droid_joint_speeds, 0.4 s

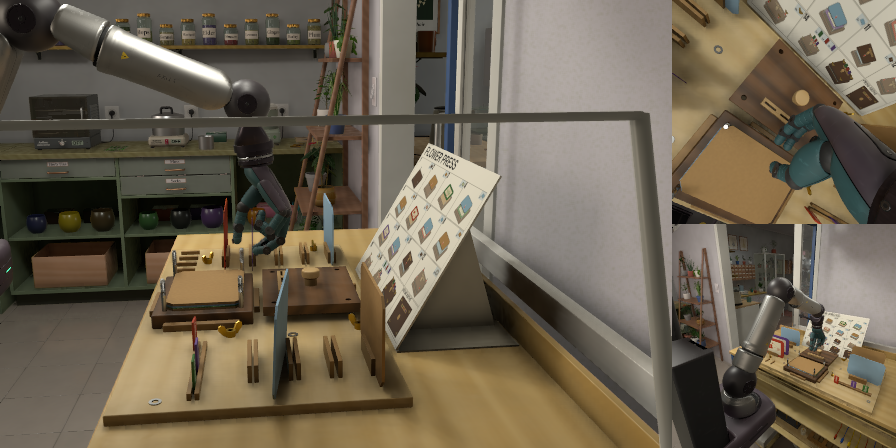R joints 4 36 5 76 -4 61 -1, 589 4 125, -50 -4 -87, 87 2 -50, 23, tips 15 28 125, 24 65 126, 6 66 125, -10 40 66, -22 39 59. Torso joints 697. Base. Camera 615 -1172 427, 10 97 -23, 99 -11 -1

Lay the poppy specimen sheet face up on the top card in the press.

[-0.41, -0.36, -0.02, 0.40, -0.13, -0.42, 0.51, 0.75, 0.000, 0.000, 0.000, 0.000, 0.000, 0.000, 0.000, 0.000, 0.000, 0.000, 0.000, 0.000, 0.000, 0.000, 0.000, 0.000, 0.000, 0.000, 0.000]
